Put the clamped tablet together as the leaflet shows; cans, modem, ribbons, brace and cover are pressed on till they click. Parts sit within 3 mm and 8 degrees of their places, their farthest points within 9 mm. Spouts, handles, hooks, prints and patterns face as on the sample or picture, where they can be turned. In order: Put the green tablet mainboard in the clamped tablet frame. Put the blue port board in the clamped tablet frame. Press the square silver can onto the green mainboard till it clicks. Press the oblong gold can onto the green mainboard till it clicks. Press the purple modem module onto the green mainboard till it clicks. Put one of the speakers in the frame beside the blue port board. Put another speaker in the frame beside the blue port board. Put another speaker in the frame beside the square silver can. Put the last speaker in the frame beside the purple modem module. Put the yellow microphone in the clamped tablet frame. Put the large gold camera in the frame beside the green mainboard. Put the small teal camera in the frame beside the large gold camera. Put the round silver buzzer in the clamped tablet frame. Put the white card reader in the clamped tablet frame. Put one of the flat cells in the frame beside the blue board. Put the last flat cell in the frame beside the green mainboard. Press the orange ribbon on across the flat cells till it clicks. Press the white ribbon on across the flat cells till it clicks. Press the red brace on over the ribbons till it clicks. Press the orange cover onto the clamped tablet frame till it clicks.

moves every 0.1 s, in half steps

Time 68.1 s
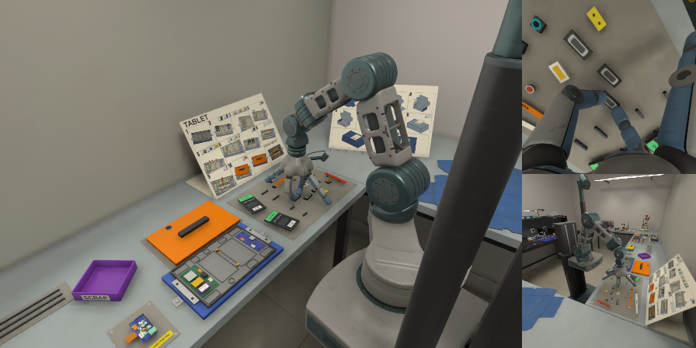C531 R525657475500600500439500421016t500483658i624500638m500518658r376500638e561547432

Rt500501500
Rt500503498i499500501m500495497r501500500
Rt500506497i496500504m500492496r504500504
Rt500506497i493500506r507500506
Ri493500506r507500505
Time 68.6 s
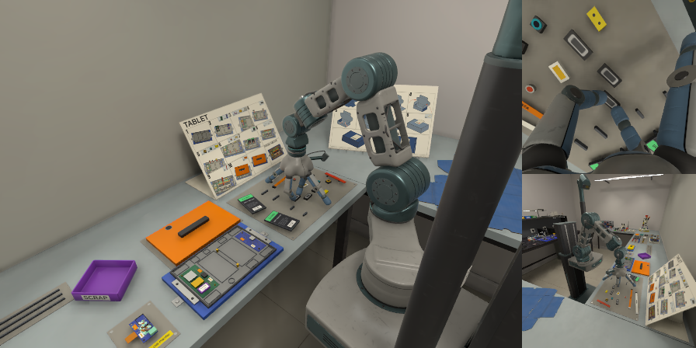C531 R525657475500600500439500421016t500483658i622500640m500518658r378500640e561547432

Ri493500505r507500505
Ri493500505r507500505
Ri494500505r507500505
R500496498i493500505r507500505
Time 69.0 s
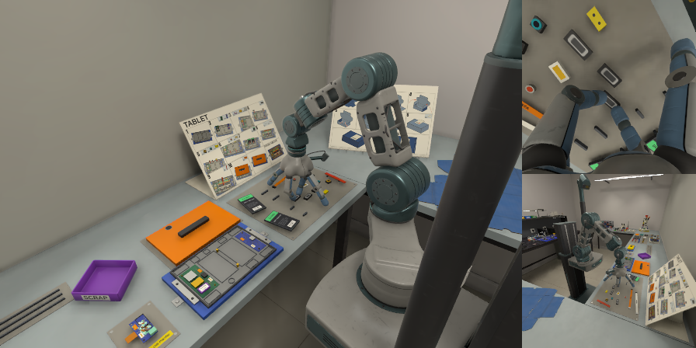C531 R525657475500600500439500421016t500483658i612500648m500518658r388500648e561547432

R500486498r507500505
R493474495i499500501r507500504
R480462485i499500500r504500502
R461462467
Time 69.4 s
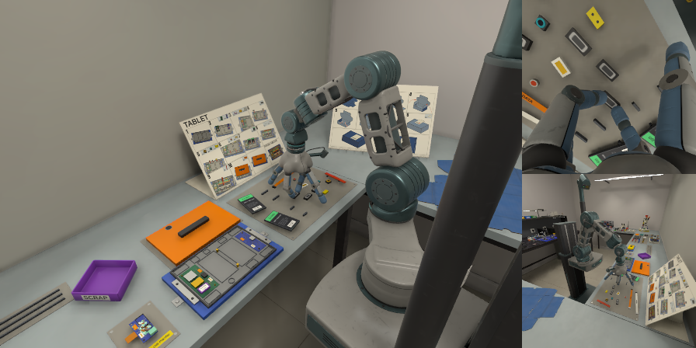C531 R524653474500600500439500421016t500483658i609500651m500518658r396500653e562545429

R440472447500502500500i500500499r502500501
R424484435500504500500i497500502
R417494427500504500500i495500503
R413498425500504500500
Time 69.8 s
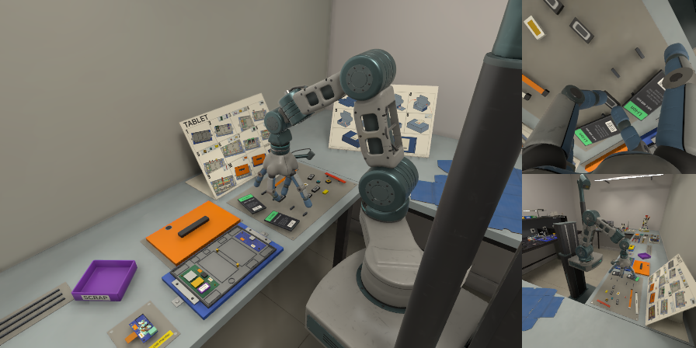C531 R511648463500600500438500422016t500483658i606500651m500518658r398500653e556543423

R413500425500504500500
R413500425498504500500
R415500425
R417502427500504502500
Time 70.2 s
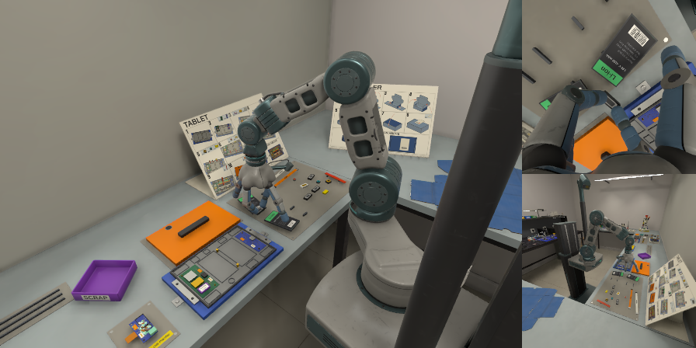C531 R490648445501600500435500424016t500483658i603500653m500518658r398500654e545544420

R420502432500504502500
R431506442500504500500
R445510454
R465514470500502502500
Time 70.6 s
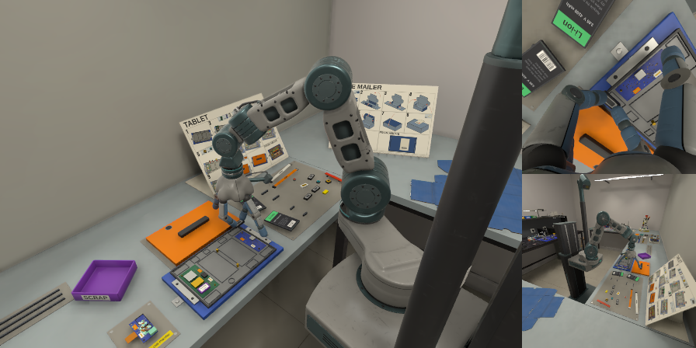C531 R477649433501600500433501426016t500483658i603500653m500518658r398500654e534545416

R486516486500502502500
R498514498
hold
hold
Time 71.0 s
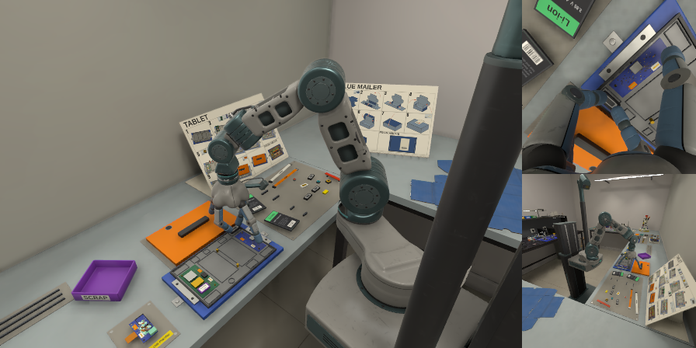C531 R473652430500600500432500426016t500483658i603500653m500518658r398500654e531546416

R500500500
hold
R500502500
R500504500500502500500
R502508500
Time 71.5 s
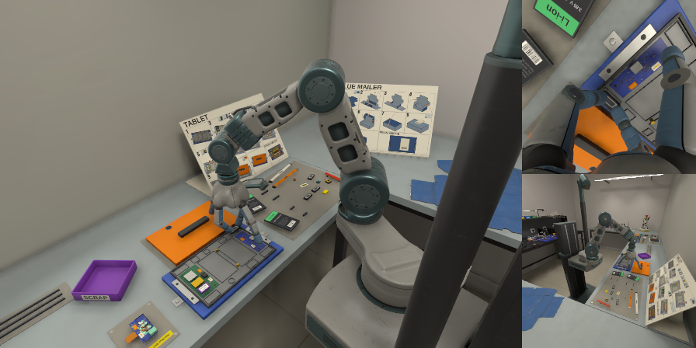C531 R473652430500600500432500426016t500483658i603500653m500518658r398500654e531546416

R500508500
hold
R500502500
hold
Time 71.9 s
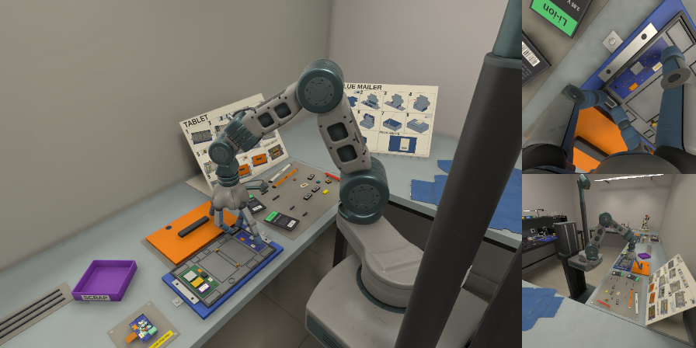C531 R473653430500600500432500427016t500483658i603500653m500518658r398500654e530546416

hold
Rt500505497i501500499m500493496r498500499
Rt500501499i510500494m500497498r489500494
Rt500497500i516500489m500501499r486500491
Rt500496500i517500488m500503500r482500487
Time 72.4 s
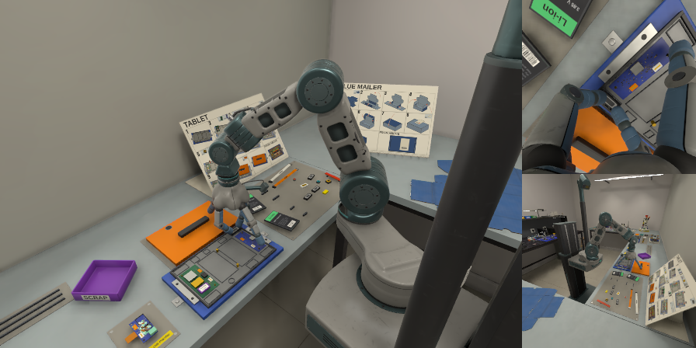C531 R473653430500600500432500427017t500482657i611500648m500518657r389500649e531546416

Ri513500490m500504500
Rr494500494
Rr496500496
Rr498500498
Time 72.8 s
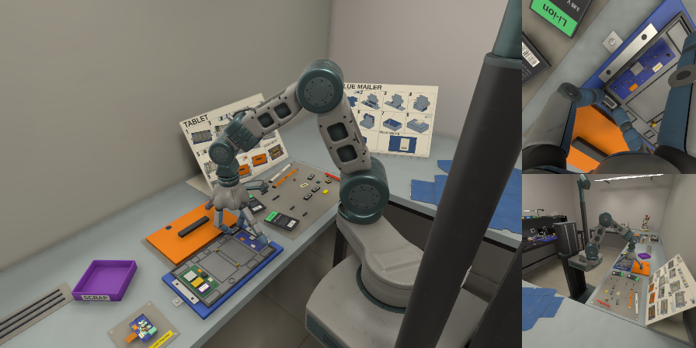C531 R473653430500600500432500427023t500479657i623500639m500521657r378500639e530546416

R500494500
R500484500
R511482508
R529486523m500499500
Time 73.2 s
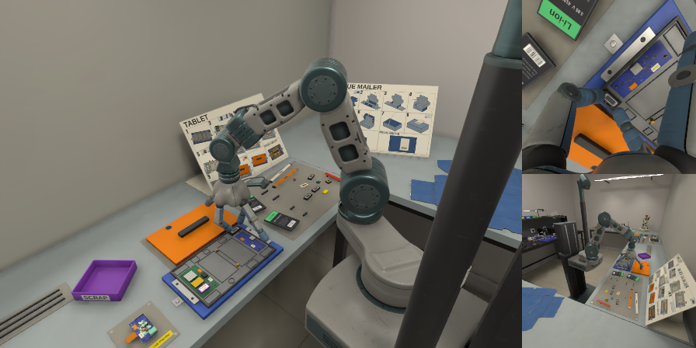C531 R475651431500600500432500427024t500479657i624500638m500522657r376500638e532546416

R550490539500498500500
R567494550
R578498556500496500500e562496518
R583500561
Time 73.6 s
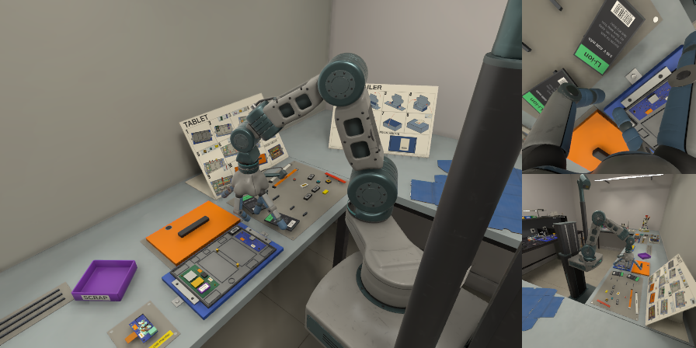C531 R489650442500600500434500425023t500479657i624500638m500521657r376500638e543544419

R585498563498496500500
R583500563
R585500563500496498500
R585500563
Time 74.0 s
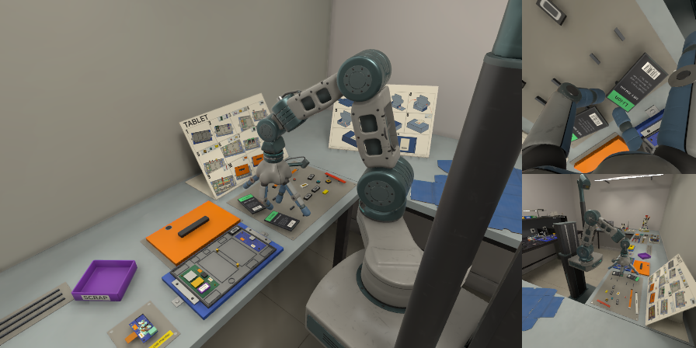C531 R505650454500600500435500424023t500479657i624500638m500521657r376500638e555543422

R585500563500496500500
R585500563
R581500560502498500500
R576502557502496498500
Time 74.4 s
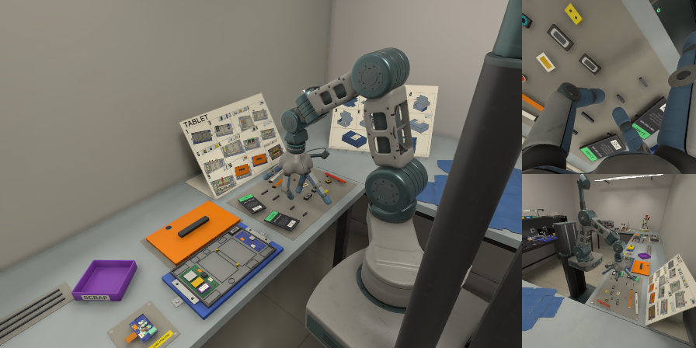C531 R525650468499600500437500422023t500479657i624500638m500521657r376500638e564543424

R565504549
R554506541500498498500
R538508527500498500500
R520512513
